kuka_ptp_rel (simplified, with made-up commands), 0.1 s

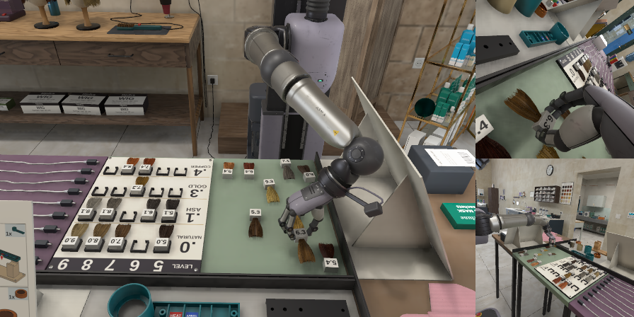R joints 99 -1 51 39 -86 -92 120, 628 -94 910, 0 0 -100, 11 -99 0, 22, tips 13 21 104, 20 55 106, 6 56 105, -8 35 50. Torso joints 751. Base. Camera 1108 -225 1433, -82 0 -58, -1 100 1

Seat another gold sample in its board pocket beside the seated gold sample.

PTP_REL {A1 1.24, A2 4.16, A3 0.67, A4 4.41, A5 -3.12, A6 3.82, A7 -5.12}
GRIP(7.5)
